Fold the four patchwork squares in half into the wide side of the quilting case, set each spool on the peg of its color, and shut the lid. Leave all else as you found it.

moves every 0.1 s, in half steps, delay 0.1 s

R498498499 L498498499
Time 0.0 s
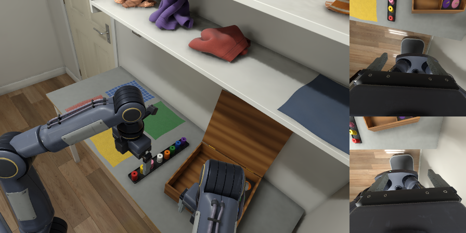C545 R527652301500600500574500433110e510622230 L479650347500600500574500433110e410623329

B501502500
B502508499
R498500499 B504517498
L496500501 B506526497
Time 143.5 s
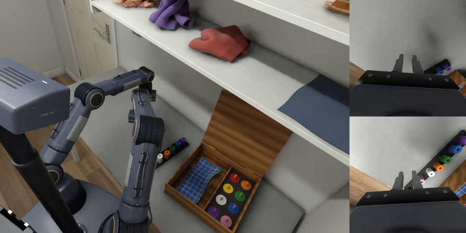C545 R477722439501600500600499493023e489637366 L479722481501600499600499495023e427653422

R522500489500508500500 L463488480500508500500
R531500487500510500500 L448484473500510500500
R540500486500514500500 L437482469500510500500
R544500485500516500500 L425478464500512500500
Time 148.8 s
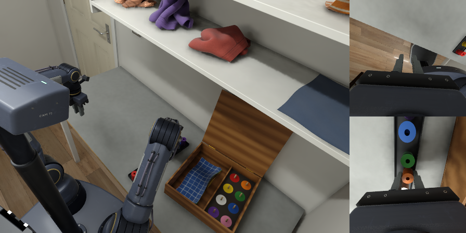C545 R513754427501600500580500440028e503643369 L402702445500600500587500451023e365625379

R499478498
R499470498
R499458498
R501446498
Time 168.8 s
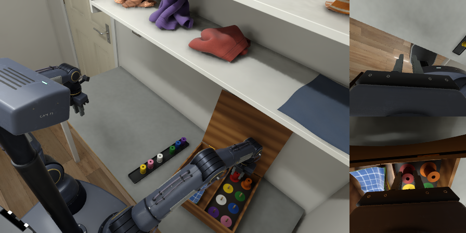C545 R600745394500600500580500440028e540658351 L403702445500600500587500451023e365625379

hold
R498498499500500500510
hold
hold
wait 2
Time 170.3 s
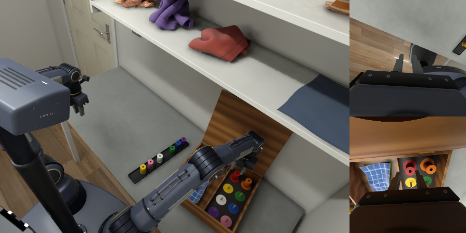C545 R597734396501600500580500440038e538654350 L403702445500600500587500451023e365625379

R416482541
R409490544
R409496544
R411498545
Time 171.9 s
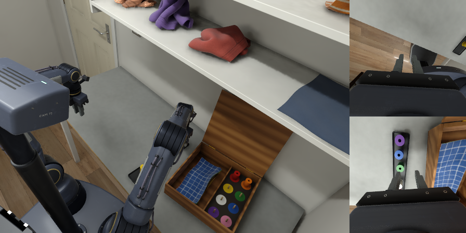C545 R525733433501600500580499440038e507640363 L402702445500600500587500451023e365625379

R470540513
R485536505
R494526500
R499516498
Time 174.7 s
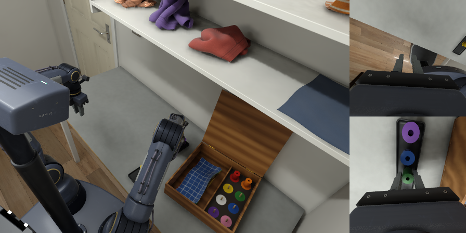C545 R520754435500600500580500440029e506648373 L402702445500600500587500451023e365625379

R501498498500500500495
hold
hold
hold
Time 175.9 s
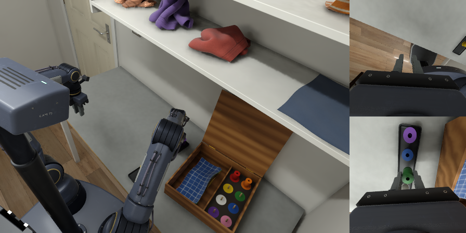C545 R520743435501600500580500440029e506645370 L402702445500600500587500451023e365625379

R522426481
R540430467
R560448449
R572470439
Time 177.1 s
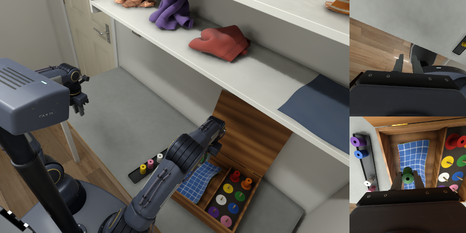C545 R559727404500600500580500440029e518635345 L402702445500600500587500451023e365625379

R577498436
R577498436
R578498433
R578498433
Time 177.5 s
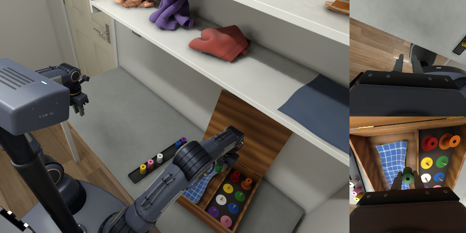C545 R575726391500600500580500440029e523636340 L403702445500600500587500451023e365625379

R577500436
R572502439
R565506445
R557512452
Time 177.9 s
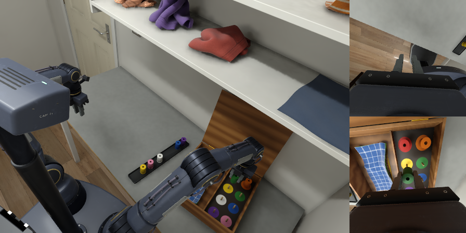C545 R591727378500600500580500440029e529640337 L403702445500600500587500451023e365625379

R546520459
R533528470
R520530482
R510528491
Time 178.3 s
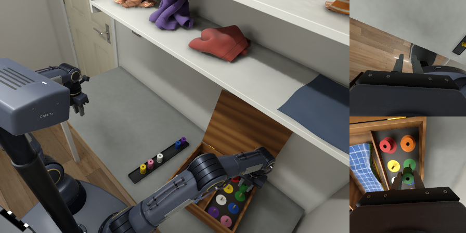C545 R600732371500600500580500440029e535644336 L403702445500600500587500451023e365625379

R503520495
R499512498
hold
hold
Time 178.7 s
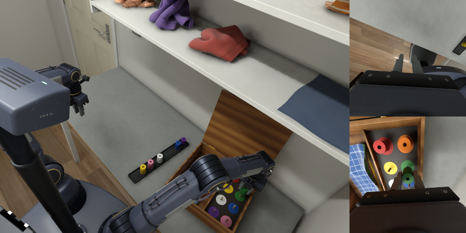C545 R601736370500600500580500440029e537646336 L403702445500600500587500451023e365625379

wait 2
R499500498
R498502499
R498506499
R498508499
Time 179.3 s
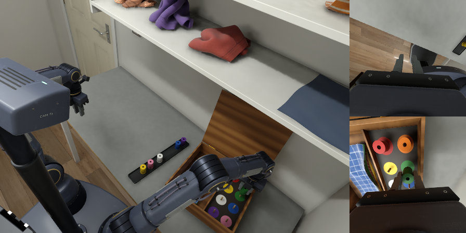C545 R601737370500600500580500440029e537646336 L403702445500600500587500451023e365625379

R498510499
R498510499
R499510498
R499510498
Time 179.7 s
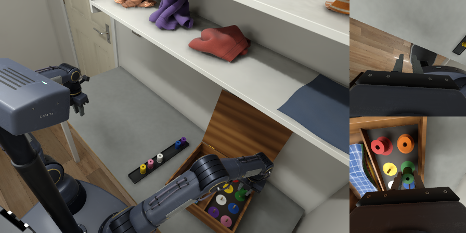C545 R601739370500600500580500440029e537647337 L403702445500600500587500451023e365625379

R498510499
R498508499
R499508498
R499508498
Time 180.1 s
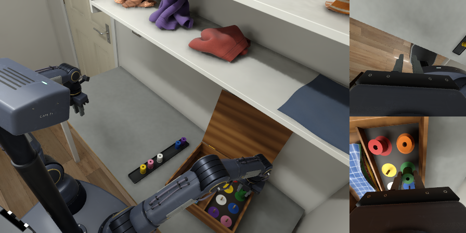C545 R601741370500600500580500440029e538648337 L403702445500600500587500451023e365625379

R499510498
R498510499
R498510499
R498510501
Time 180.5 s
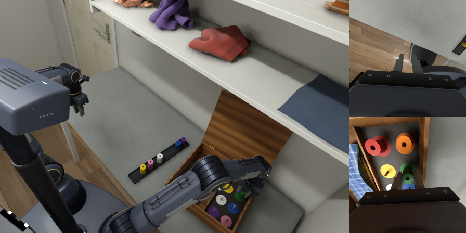C545 R601744370500600500580500440029e539649338 L403702445500600500587500451023e365625379

R500510500
R498510499
R498508499
R498498499
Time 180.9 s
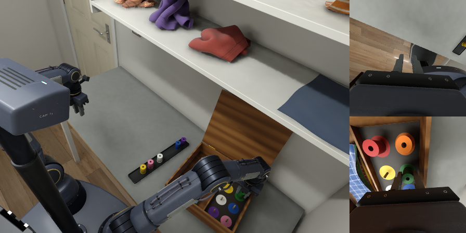C545 R601745370501600500580500440029e539650338 L403702445500600500587500451023e365625379

hold
hold
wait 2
R499498498500500500510
R499498498500500500509
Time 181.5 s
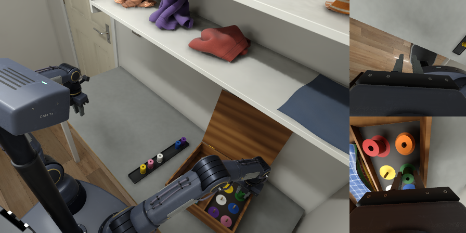C545 R601745370500600500580500440029e539649338 L403702445500600500587500451023e365625379

hold
hold
hold
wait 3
R498494501
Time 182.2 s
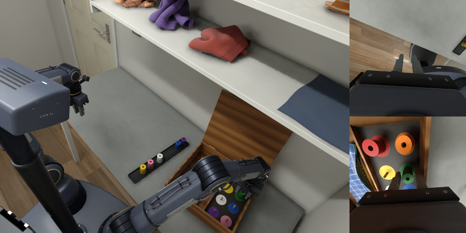C545 R601745370500600500580500440038e539650338 L403702445500600500587500451023e365625379

R498488501
R499480498
R499470498
R496460499
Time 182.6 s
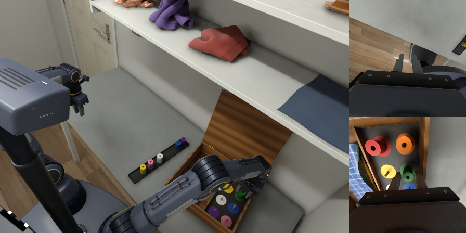C545 R601743370500600500580500440038e539649338 L403702445500600500587500451023e365625379

R492452500
R473454506
R451460512
R428472519
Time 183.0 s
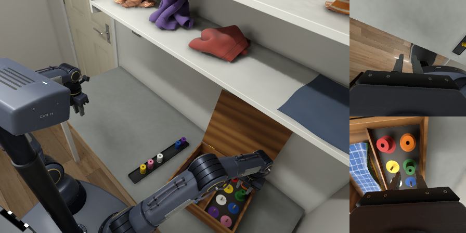C545 R598734371501600500580500440038e535645336 L403702445500600500587500451023e365625379

R415482523
R404492526
R402496527
R400498527
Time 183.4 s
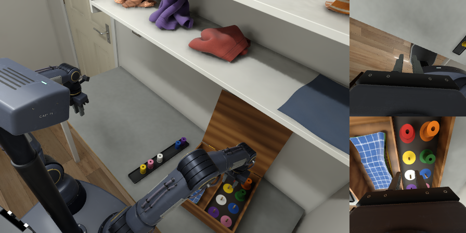C545 R580731376501600500580500440038e526636333 L403702445500600500587500451023e365625379

R398498528
R400498527
R402500527
R402500527
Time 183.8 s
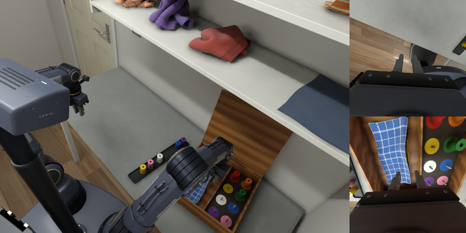C545 R559731382501600500580499440038e518631330 L403702445500600500587500451023e365625379

R398498528
R400498527
R400498527
R402498527
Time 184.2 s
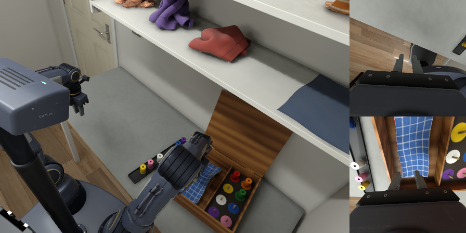C545 R538731388501600500580499440038e512627329 L402702445500600500587500451023e365625379

R398498528
R402500527
R400500527
R399500526
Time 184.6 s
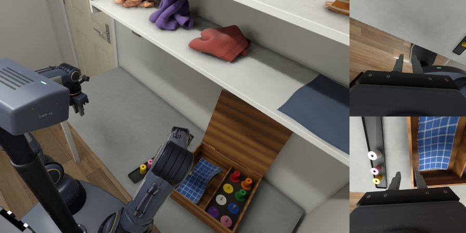C545 R517731394501600500580499440038e508626331 L402702445500600500587500451023e365625379

R399500526
R404500526
R411504524
R421512521
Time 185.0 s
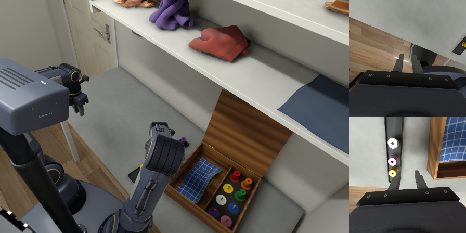C545 R497731400501600500580499440038e502625336 L402702445500600500587500451023e365625379

R432522518
R451530512
R465536508
R480534504
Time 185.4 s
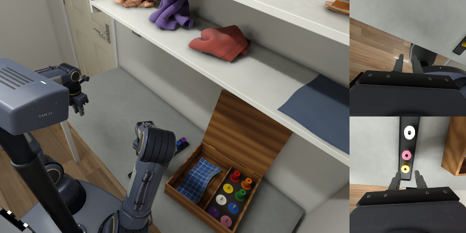C545 R484736403501600500580499440038e497626344 L402702445500600500587500451023e365625379

R492528500
R498522499
R499514498
hold
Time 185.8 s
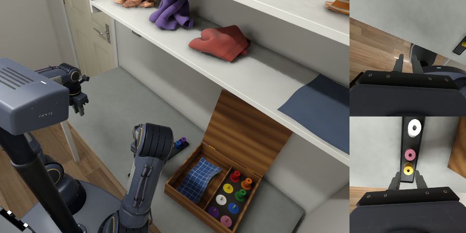C545 R482742404501600500580500440038e495628349 L402702445500600500587500451023e365625379

R501500498
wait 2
R501506498
R501514496
R501524496
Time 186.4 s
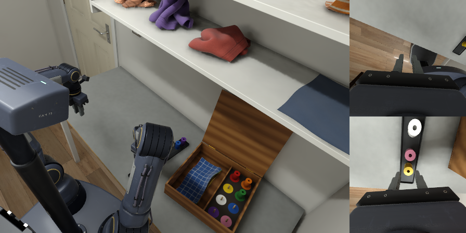C545 R482743404501600500580500440038e495628350 L402702445500600500587500451023e365625379

R501530496
R501534498
R501534498
R499528498
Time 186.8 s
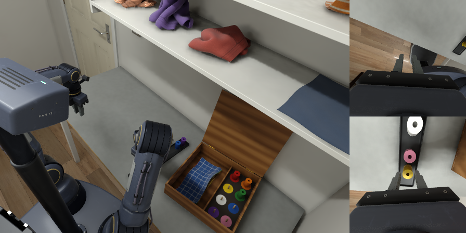C545 R483749403501600500580500440038e495630354 L402702445500600500587500451023e365625379

R499518498
R501510498
hold
hold
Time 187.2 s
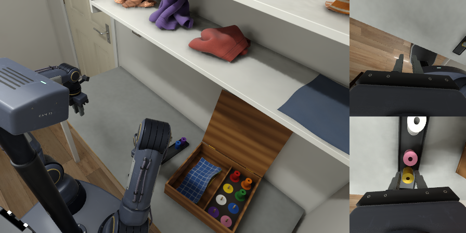C545 R483754403501600500580500440038e494632358 L402702445500600500587500451023e365625379

hold
R499498498500500500495
hold
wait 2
R499498498500500500495
